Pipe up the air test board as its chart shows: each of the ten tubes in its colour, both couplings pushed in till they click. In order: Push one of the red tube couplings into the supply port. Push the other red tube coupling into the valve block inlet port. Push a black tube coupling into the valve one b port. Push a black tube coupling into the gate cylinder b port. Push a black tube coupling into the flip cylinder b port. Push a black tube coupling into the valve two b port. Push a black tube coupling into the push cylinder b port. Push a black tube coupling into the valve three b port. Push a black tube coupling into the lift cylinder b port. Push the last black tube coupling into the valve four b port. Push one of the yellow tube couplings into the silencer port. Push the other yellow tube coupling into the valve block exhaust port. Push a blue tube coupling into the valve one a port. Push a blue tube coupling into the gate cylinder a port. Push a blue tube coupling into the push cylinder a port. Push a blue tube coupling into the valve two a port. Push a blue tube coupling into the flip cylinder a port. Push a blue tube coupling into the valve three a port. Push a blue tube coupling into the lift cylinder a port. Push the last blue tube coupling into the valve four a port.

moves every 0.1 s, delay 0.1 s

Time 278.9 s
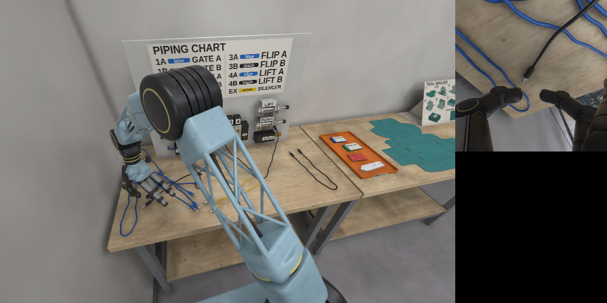C539 R408671376506596473596487476028t500473658i530624657m500524660r470625657e477540332 E484540

R502506504499501499500
hold
hold
R501499500
hold
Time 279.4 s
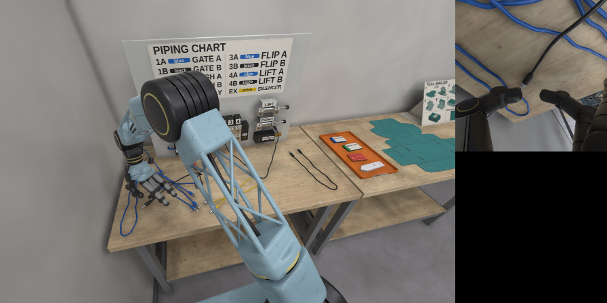C539 R409673377507596472596486475028t500473658i530624657m500524660r470625657e476541333 E484540

hold
R500506501495500502500
R500512501490501503500
R500518503487501503500
R500518502487501503500
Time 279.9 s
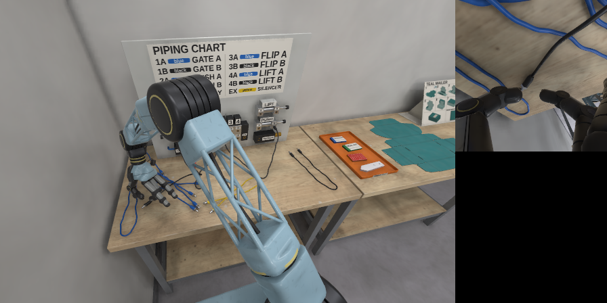C539 R408677377504592461596486476028t500473658i530624657m500524660r470625657e476547341 E484540

R500515501492501503500
R501510500
R500505499
R500505500
hold
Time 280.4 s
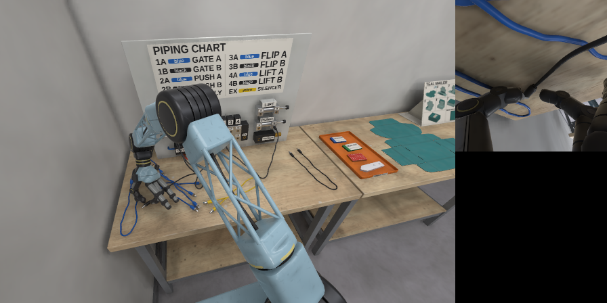C539 R408682377501589454596486476028t500473658i530624657m500524660r470625657e476552346 E484540

hold
Rt500502500m500498500
Rt500505500m500495500
R501501500
Rt500504500m500495500
Rt500503500m500495500
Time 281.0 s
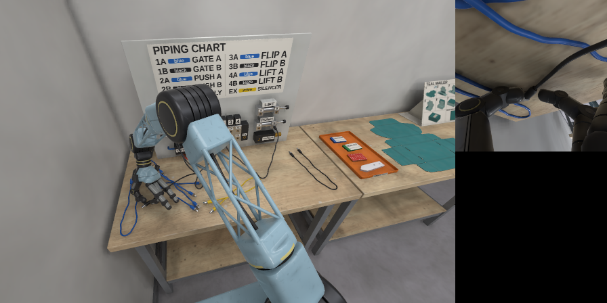C539 R408683377501589455596487476019t500477657i530624657m500520660r470625657e476552346 E484540

Rm500495500
Rt500503500m500495500
Rt500499500m500495500
Rt500502499i500499501m500496498r500499501
Ri500497503r500497502
